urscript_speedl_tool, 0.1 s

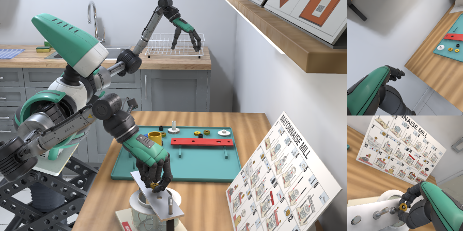R -46 493 853, 0 100 1, 95 0 -30, 12, tips 16 33 124, 24 60 125, 6 59 125, -10 43 56, -22 42 51. L 53 346 1833, 0 100 1, -92 -1 39, 96, tips 15 12 123, 21 -106 124, 4 -106 125, -13 -107 122, -28 -104 102. Base. Camera 640, 0 35 94, 100 0 0

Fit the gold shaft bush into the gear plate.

speedl(in_tool([0.000, 0.000, 0.000, 0.00, 0.00, 0.00]), a=5) # right
rq_move(255) # right
set_thumb([-0.010, -0.004, 0.008]) # right
set_index([0.000, 0.000, 0.000]) # right
set_middle([0.000, 0.000, 0.000]) # right
set_ring([0.000, 0.000, 0.000]) # right
set_little([0.000, 0.000, 0.000]) # right
speedl(in_tool([0.000, 0.000, 0.000, 0.00, 0.00, 0.00]), a=5) # left
rq_move(0) # left
set_thumb([0.000, 0.000, 0.000]) # left
set_index([0.000, 0.000, 0.000]) # left
set_middle([0.000, 0.000, 0.000]) # left
set_ring([0.000, 0.000, 0.000]) # left
set_little([0.000, 0.000, 0.000]) # left
set_base([0.000, 0.000, 0.00])
